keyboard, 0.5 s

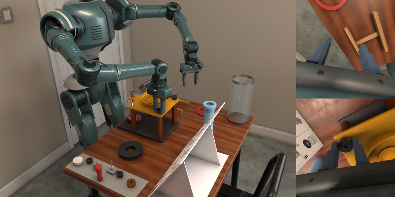R 29 645 1086, 0 100 0, -71 0 70, 29. L 212 667 1402, 0 100 0, -96 0 -29, 58. Base. Camera 818, -2 47 88, 100 4 0

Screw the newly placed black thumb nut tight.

R> z15
